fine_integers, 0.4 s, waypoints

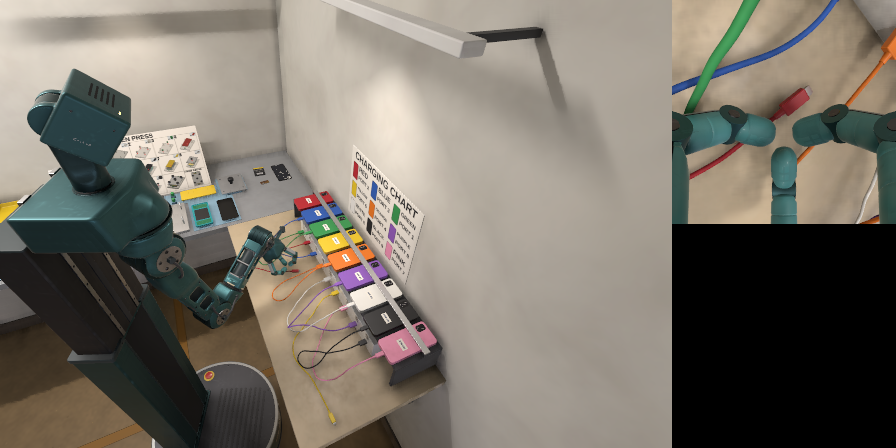R 327 327 32, 46 1 -89, 47 -85 23, 15, tips 0 -16 136, 14 8 136, -14 8 137. Base. Camera 445 -524 1016, 5 74 -67, 100 -4 3
32690,32662,3243,28307,8099,6929,1515,0,-1570,13645,1369,790,13637,-1397,806,13685,0,0,0

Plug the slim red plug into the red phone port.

34387,32849,383,28347,8165,6901,1624,0,-1635,13614,1424,803,13601,-1396,790,13692,-6,0,3
